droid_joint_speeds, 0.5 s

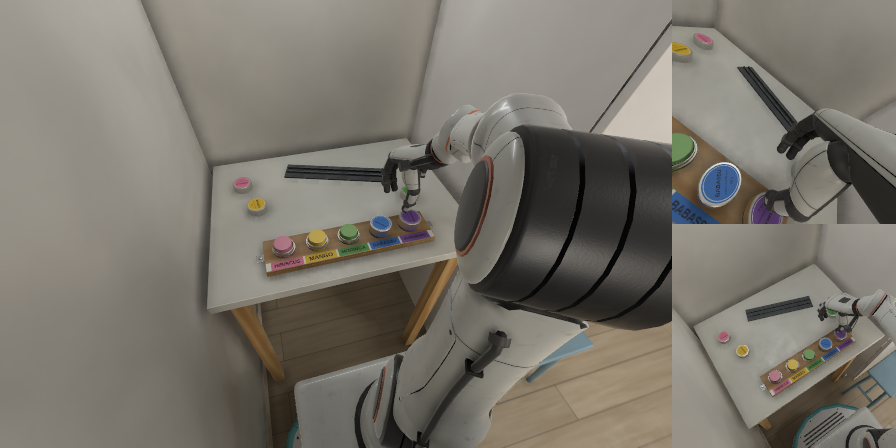R joints 32 0 118 25 44 -73, 544 -182 81, -1 2 -100, 100 9 -1, 66, tips 21 23 177, 34 109 178, 9 110 178, -14 57 93, -30 56 84. Torso joints 417. Camera 17 136 622, 65 -17 -74, -25 -97 0

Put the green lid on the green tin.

[0.08, 0.46, -0.44, -0.02, -0.08, 0.11, 0.52, 0.000, 0.000, 0.000, 0.000, 0.000, 0.000, 0.000, 0.000, 0.000, 0.000, 0.000, 0.000, 0.000, 0.000, 0.000, 0.000]
